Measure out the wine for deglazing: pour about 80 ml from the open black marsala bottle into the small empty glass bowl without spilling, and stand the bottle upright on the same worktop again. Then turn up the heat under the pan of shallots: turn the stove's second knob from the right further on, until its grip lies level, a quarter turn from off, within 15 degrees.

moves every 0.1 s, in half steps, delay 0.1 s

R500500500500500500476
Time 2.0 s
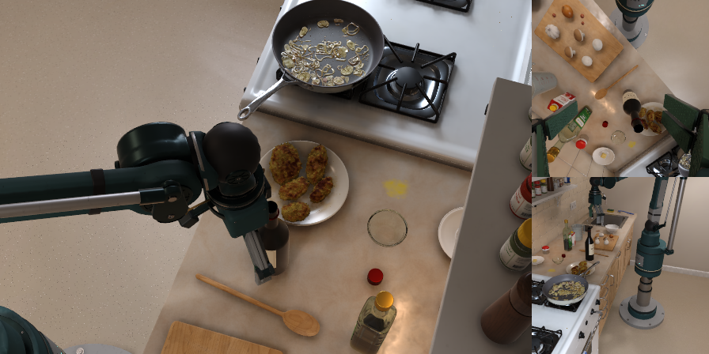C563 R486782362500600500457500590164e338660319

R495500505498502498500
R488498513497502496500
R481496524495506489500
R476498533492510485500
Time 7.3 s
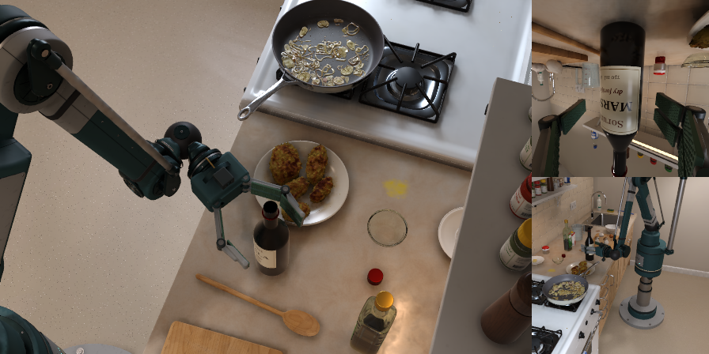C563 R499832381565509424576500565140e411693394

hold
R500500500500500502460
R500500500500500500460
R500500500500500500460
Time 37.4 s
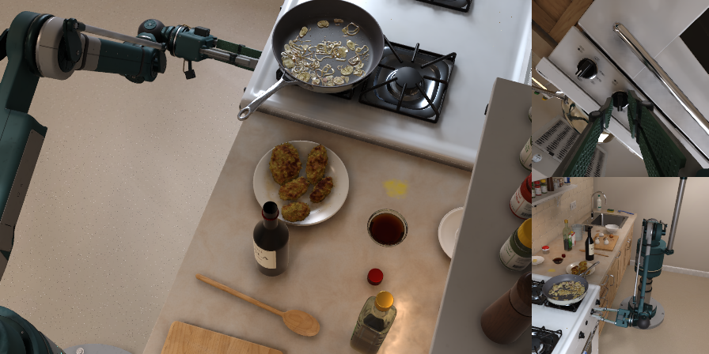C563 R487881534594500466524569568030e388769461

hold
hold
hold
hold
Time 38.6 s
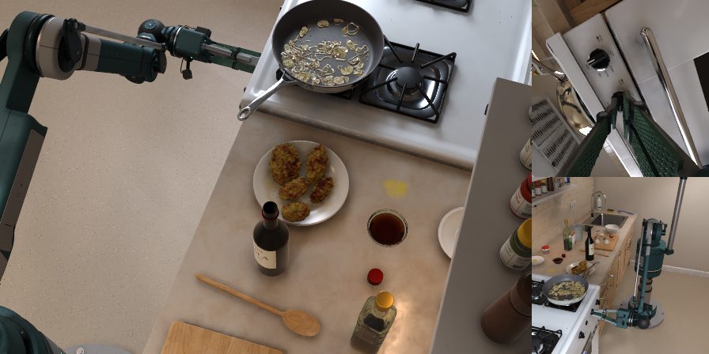C563 R487881534594500466514591539011e388769461

R500500500458500515500
R500500500464500512500
R500498500475500509500
R500498500483500506500
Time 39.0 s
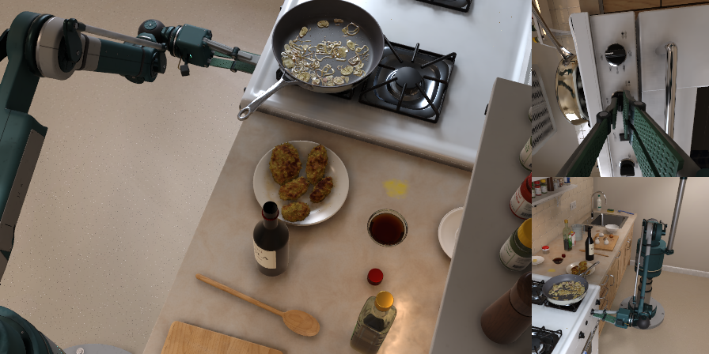C563 R487881534594500466503600508011e388769461

hold
hold
hold
hold
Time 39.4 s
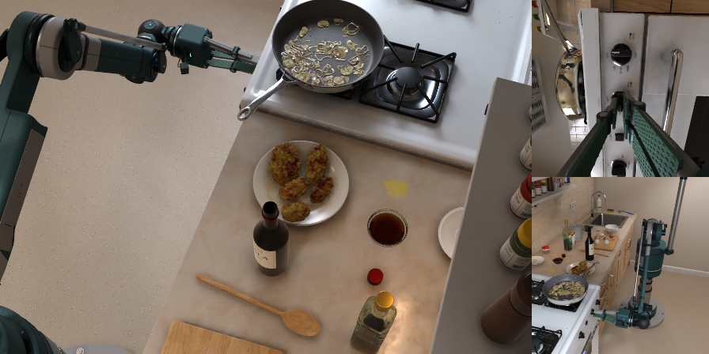C563 R487881534594500466500600500011e388769461

hold
R500496500
hold
hold
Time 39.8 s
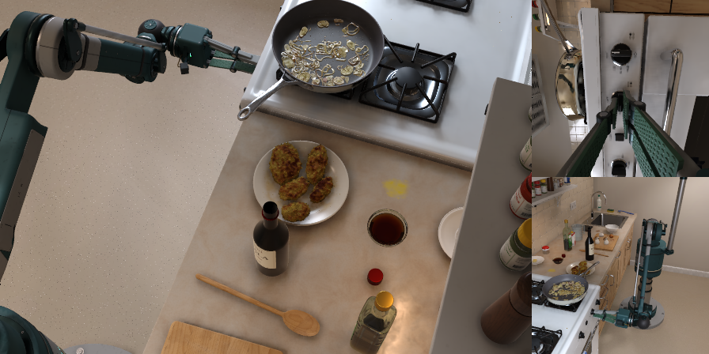C563 R487881534594500466500600500011e388769461

R500500500
hold
hold
hold
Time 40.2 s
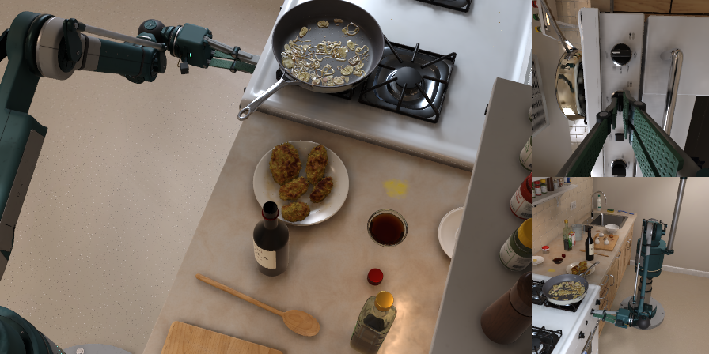C563 R487881534594500466500600500011e388769461

R500500500500500500533
hold
hold
hold
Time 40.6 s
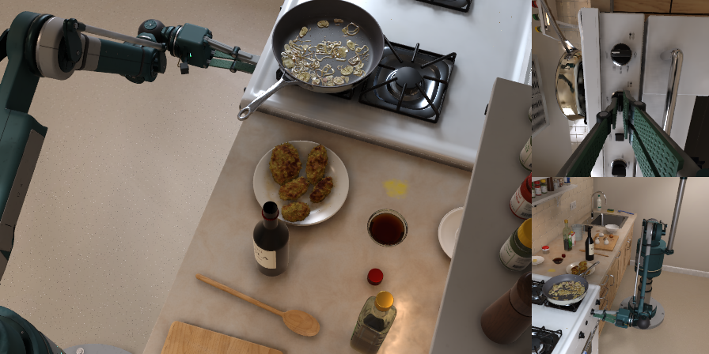C563 R487881534594500466500600500011e388769461

hold
hold
hold
hold
